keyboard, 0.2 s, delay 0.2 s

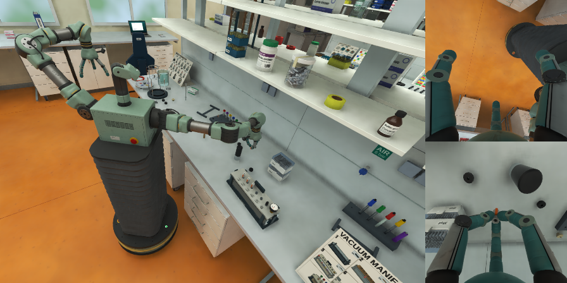R 367 850 993, 12 99 7, -4 -7 100, 7, tips 0 -12 146, 10 5 145, -9 6 145. L -703 537 1227, 0 100 0, 100 0 -8, 142, tips 0 82 147, 71 -41 147, -71 -41 147. Base. Camera 1903, 7 64 76, 99 -11 0

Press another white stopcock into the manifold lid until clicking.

R> d6 r8 s54 z12
